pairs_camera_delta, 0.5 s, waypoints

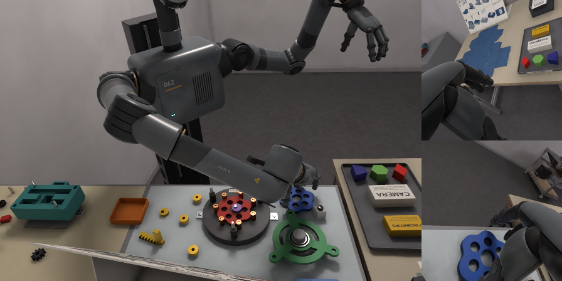R 236 144 829, 8 79 61, 69 -49 53, 60, tips 13 -3 124, 29 108 123, 6 40 65, -17 101 123. L 480 -285 948, 12 80 59, -52 -45 73, 96, tips 17 13 122, 29 -106 123, 6 -107 125, -18 -107 121. Base. Camera 663, -12 -80 -58

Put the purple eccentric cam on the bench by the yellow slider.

R: position x=-8 y=-53 z=-38 rotation rx=+0.0 ry=-0.1 rz=+0.1 grip=+5 thumb thumb_x=+0 thumb_y=-5 thumb_z=-1 index index_x=+0 index_y=+1 index_z=+0 middle middle_x=+0 middle_y=+0 middle_z=+0 ring ring_x=+0 ring_y=+3 ring_z=-1 | L: position x=+0 y=+0 z=+0 | base forward=+0 left=+0 turn_left=+0.0
